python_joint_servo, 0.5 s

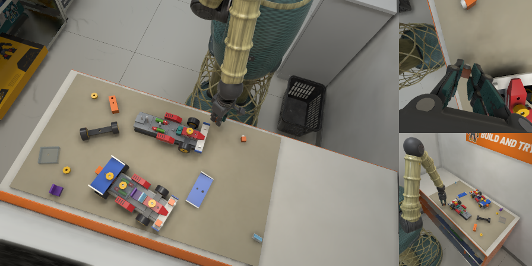R joints 158 -10 22 137 2 -19 140, 467 -47 76, 0 0 -100, 88 -47 0, 19. Torso joints 604. Base. Camera 1020 -96 1083, -42 -1 -91, -26 96 11
arm.servo_j([2.757, -0.178, 0.376, 2.395, 0.039, -0.325, 2.439])
arm.gripper.move(0.019)
torso.move(0.604)
base.move(0.000, 0.000, 0.000)

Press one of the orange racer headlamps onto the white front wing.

arm.servo_j([2.822, -0.100, 0.371, 2.344, -0.055, -0.468, 2.349])
arm.gripper.move(0.000)
